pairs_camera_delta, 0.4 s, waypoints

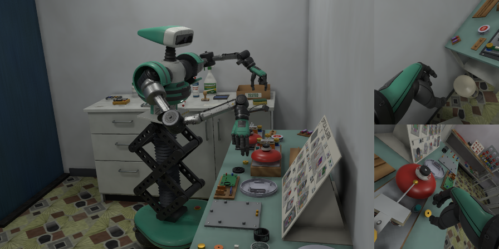R 253 116 1664, 7 96 28, -22 29 -93, 29, tips 15 25 125, 24 70 126, 6 69 125, -10 40 66, -21 39 60. L 433 -216 2292, 8 96 28, -83 -9 55, 41, tips 15 -9 125, 15 -85 126, 6 -43 74, -10 -40 66, -21 -39 59. Base. Camera 648, -7 -96 -28

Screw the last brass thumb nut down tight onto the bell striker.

R: position x=+2 y=+44 z=+14 rotation rx=-0.1 ry=-0.1 rz=-0.1 grip=+1 thumb thumb_x=+0 thumb_y=+0 thumb_z=+0 index index_x=+0 index_y=+0 index_z=+0 middle middle_x=+0 middle_y=+0 middle_z=+0 ring ring_x=+0 ring_y=+0 ring_z=+0 little little_x=+0 little_y=+0 little_z=+0 | L: position x=+0 y=+0 z=+0 grip=-1 thumb thumb_x=+0 thumb_y=+0 thumb_z=+0 index index_x=+0 index_y=+0 index_z=+0 middle middle_x=+0 middle_y=+0 middle_z=+0 little little_x=-1 little_y=+0 little_z=+0 | base forward=+0 left=+0 turn_left=+0.0
